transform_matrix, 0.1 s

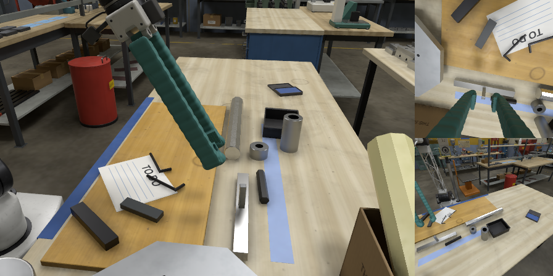R 792 -138 1046, 48 4 -88, -9 100 0, 44. Camera 848 -706 1379, -10 87 -48, 99 12 1
matrix: -0.873 -0.086 0.481 0.792 -0.075 0.996 0.044 -0.138 -0.483 0.002 -0.876 1.046; gripper: 0.044

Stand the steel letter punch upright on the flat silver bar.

done
